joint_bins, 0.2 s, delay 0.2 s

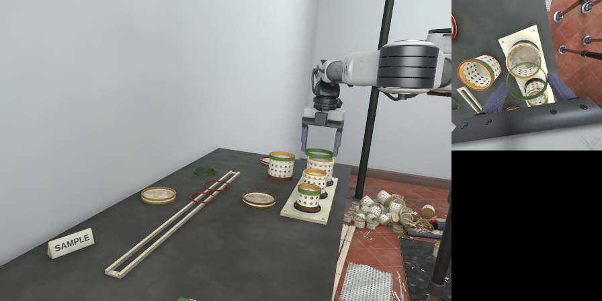R joints -74 92 93 143 91 87 26, 533 15 118, 0 1 -100, -100 9 0, 82. Torso joints 612. Base. Camera 434 1045 357, 35 -90 -25, -93 -37 5

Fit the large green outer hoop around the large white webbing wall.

132 128 128 128 128 128 125 166 128 128 128 128
